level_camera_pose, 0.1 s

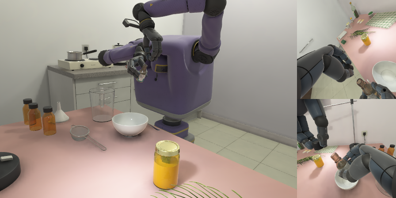R -28 144 887, 39 65 -66, -82 -8 -57, 24, tips 17 19 105, 26 59 106, 7 59 106. L 14 67 841, 1 100 -1, -62 1 78, 14, tips 18 -23 105, 26 -53 106, 7 -53 106. Camera 385, 1 28 96, 100 -4 0
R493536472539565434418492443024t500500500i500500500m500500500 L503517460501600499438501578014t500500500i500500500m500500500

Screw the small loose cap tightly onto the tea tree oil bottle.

R493536472539564434418492443010t503536485i500474487m500485494 L500518465501600499434501575000t499475490i500517491m500509496
